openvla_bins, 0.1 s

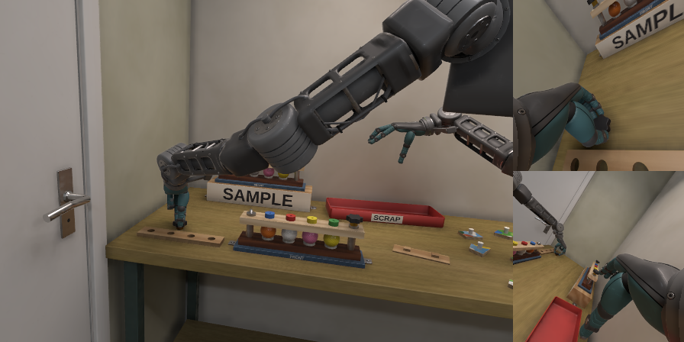R 439 -69 1190, -55 80 24, -83 -56 -1, 96, tips 15 -12 123, 21 106 124, 4 106 125, -13 107 122. L -222 142 1027, -7 98 21, 22 22 -95, 30, tips 15 -24 124, 24 -69 125, 6 -68 125, -10 -43 56. Base. Camera 1263, 6 -97 -22

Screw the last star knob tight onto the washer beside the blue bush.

128 128 128 128 128 128 255 128 128 128 128 128 128 128 128 128 128 128 128 129 120 126 128 125 127 39 128 128 128 128 128 128 128 128 128 128 128 128 128 128 128
